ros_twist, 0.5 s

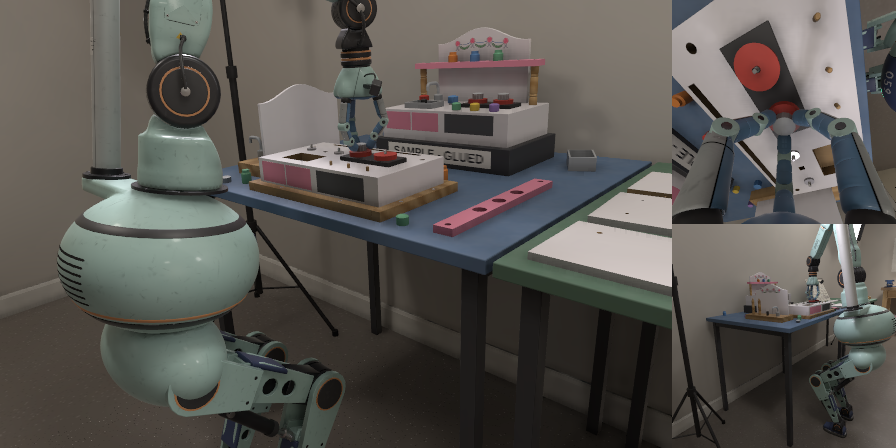R 276 -119 871, 1 1 -100, -58 81 0, 24, tips 0 -19 147, 17 10 147, -19 11 147. Base. Camera -486 -850 1060, 64 69 -32, 72 -70 -7

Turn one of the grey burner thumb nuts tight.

twist: {linear: {x: -0.001, y: 0.000, z: 0.000}, angular: {x: 0.02, y: 0.04, z: -1.86}}
gripper: {position: 0.012}
thumb: {thumb_x: 0.000, thumb_y: 0.055, thumb_z: -0.037}
index: {index_x: -0.067, index_y: -0.038, index_z: -0.057}
middle: {middle_x: 0.073, middle_y: -0.042, middle_z: -0.054}
cmd_vel: {linear: {x: 0.000, y: 0.000}, angular: {z: 0.000}}
